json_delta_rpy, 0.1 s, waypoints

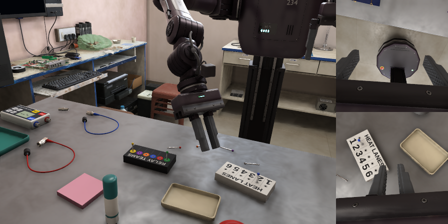R 728 -140 87, 44 43 -79, 71 -71 0, 18. L 513 116 266, 0 0 -100, 0 -100 0, 110. Camera 1259 -81 391, -88 -26 -40, -30 95 3

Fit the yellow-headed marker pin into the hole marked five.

{"right": {"position": {"x": -4.4, "y": -52.3, "z": -0.8}, "rotation": {"roll": 1.4, "pitch": -1.6, "yaw": 0.2}}, "left": {"position": {"x": -0.2, "y": 1.5, "z": 0.1}, "rotation": {"roll": 0.0, "pitch": -0.1, "yaw": 0.0}}}
